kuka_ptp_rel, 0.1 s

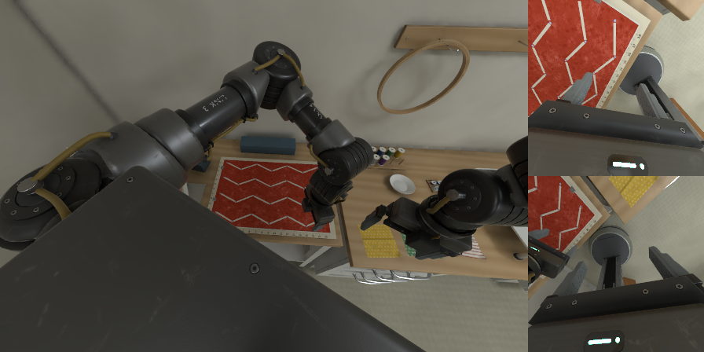R joints 107 24 -93 141 -80 12 -152, 355 -155 1108, 0 0 -100, 0 -100 0, 110. L joints 92 0 -110 113 -70 -7 154, 382 19 959, 1 -1 -100, -74 -67 0, 80. Torso joints 838. Base. Head 32 56. Camera 111 37 1521, 47 30 -83, 53 -85 0

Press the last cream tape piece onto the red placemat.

R: PTP_REL {A1 -0.04, A2 0.08, A3 -0.02, A4 0.00, A5 0.00, A6 -0.04, A7 -0.09}
L: PTP_REL {A1 2.42, A2 -0.43, A3 -0.54, A4 3.21, A5 1.37, A6 0.51, A7 1.74}
